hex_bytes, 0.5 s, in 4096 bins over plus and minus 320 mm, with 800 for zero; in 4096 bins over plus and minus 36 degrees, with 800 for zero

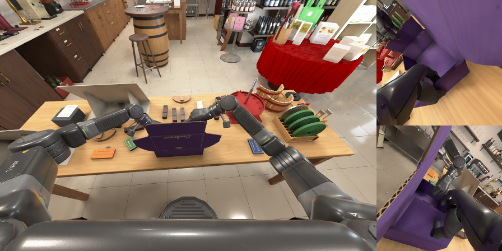R 26 524 395, -26 97 0, -97 -26 2, 26, tips 17 19 106, 16 75 107, 6 44 74, -10 40 66, -22 39 60. L -173 618 388, -12 99 2, -99 -12 8, 3, tips 18 -35 124, 22 -54 124, 8 -53 123, -10 -44 55, -22 -42 51. Base. Head 0 52. Camera 1464, 0 78 62, 100 0 0

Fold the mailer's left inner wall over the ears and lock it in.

846879740800800800BB57FA7FF8008008008008028007F9800800800800800800800800800800800800FED800800800800800800800800800800800800800800800800800800800800
